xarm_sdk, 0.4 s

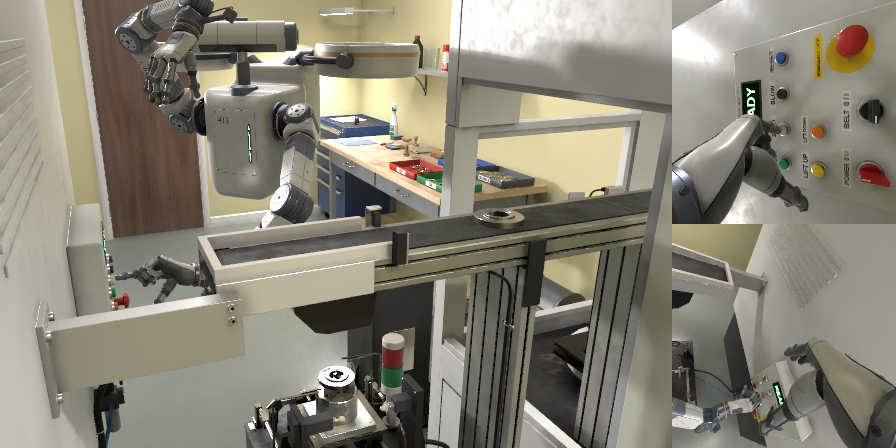R 380 50 855, 0 0 -100, 100 0 0, 96, tips 15 -12 123, 21 106 124, 4 106 125, -13 107 122, -28 104 102. L 482 -49 404, 95 -20 -24, 4 84 -55, 72, tips 15 12 123, 15 -106 124, 6 -44 74, -10 -40 66, -22 -39 60. Camera 1443 880 998, -87 -38 -32, -40 92 0
right.set_servo_cartesian([380.5, 49.8, 854.6, 179.9, -0.1, 90.0])
right.set_gripper_position(850)
right.move_thumb(14.9, -12.0, 123.1)
right.move_index(21.1, 105.6, 124.2)
right.move_middle(3.9, 106.3, 125.3)
right.move_ring(-12.6, 106.7, 121.6)
right.move_little(-28.2, 104.3, 102.2)
left.set_servo_cartesian([481.7, -49.1, 404.1, -113.4, 53.5, -121.4])
left.set_gripper_position(634)
left.move_thumb(14.8, 12.0, 123.1)
left.move_index(15.3, -105.5, 123.8)
left.move_middle(6.4, -43.5, 74.2)
left.move_ring(-10.2, -39.8, 66.1)
left.move_little(-21.6, -38.7, 59.6)

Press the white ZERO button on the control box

left.set_servo_cartesian([488.7, -56.7, 404.1, -113.4, 53.5, -121.3])
left.set_gripper_position(630)
left.move_thumb(14.8, 12.1, 123.3)
left.move_index(15.6, -105.5, 123.9)
left.move_middle(6.5, -43.7, 73.6)
left.move_ring(-10.3, -39.8, 66.1)
left.move_little(-21.4, -38.8, 59.6)
